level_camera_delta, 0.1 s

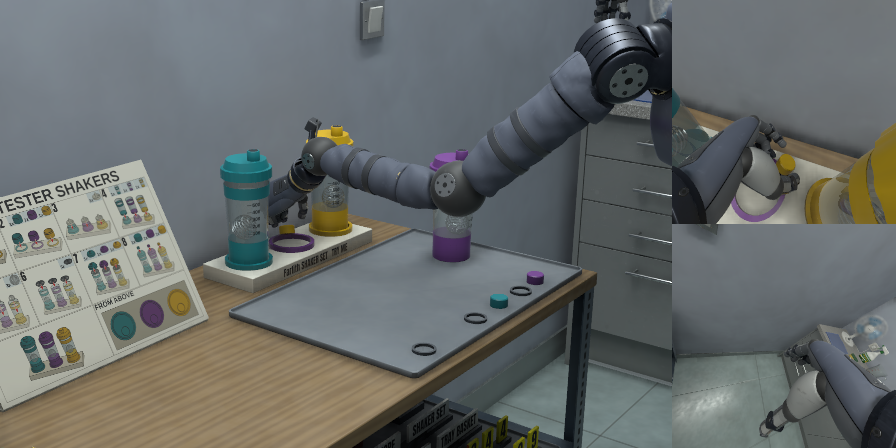R 568 289 2206, 0 100 0, -22 0 98, 96, tips 15 -12 123, 21 106 124, 4 106 125, -13 107 122, -28 104 102. L -102 661 2060, 16 79 59, 99 -14 -8, 28, tips 15 -17 124, 15 -77 125, 6 -44 75, -10 -40 66, -22 -39 60. Base. Camera 738, 0 31 95, 100 0 0

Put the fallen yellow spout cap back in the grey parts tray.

R500500500 L499506499500500500501t500500500i500501500m499500500r500500500l500500500 B500500500
